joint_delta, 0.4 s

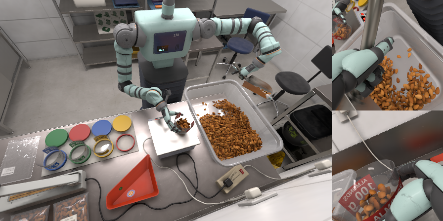R joints 13 12 -21 118 18 -57 105, 501 -60 160, 46 80 -38, 87 -50 0, 81, tips 13 -12 102, 18 86 105, 4 84 105. L joints 27 93 -17 111 145 -97 -28, 358 373 234, -4 23 -97, -10 97 23, 0, tips 58 -77 68, 19 -38 48, 4 -37 46. Torso joints 315. Base. Camera 836 -293 838, -52 23 -82, 30 95 7

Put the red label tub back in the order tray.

R569501483542518377588489t500511502i500489502m500496500 L498501502501500502499500t496497499i500498498m500499499 B500500500
